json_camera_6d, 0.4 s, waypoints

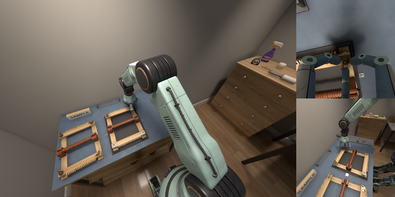R -131 64 825, 0 67 75, 95 23 -20, 23, tips 0 -21 131, 16 10 131, -16 9 130. Base. Camera 710, 0 -67 -74
{"arm": {"position": [-0.131, 0.064, 0.825], "rotation": [0.306, -0.710, 0.635, 0.952, 0.228, -0.204], "gripper": 0.023, "thumb": [0.000, -0.021, 0.131], "index": [0.016, 0.010, 0.131], "middle": [-0.016, 0.009, 0.130]}, "base": [0.000, 0.000, 0.000]}

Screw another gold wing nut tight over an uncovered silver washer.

{"arm": {"position": [-0.106, 0.040, 0.799], "rotation": [0.280, -0.717, 0.639, 0.960, 0.210, -0.186], "gripper": 0.033, "thumb": [0.000, -0.024, 0.133], "index": [0.021, 0.013, 0.133], "middle": [-0.021, 0.012, 0.133]}, "base": [0.000, 0.000, 0.000]}
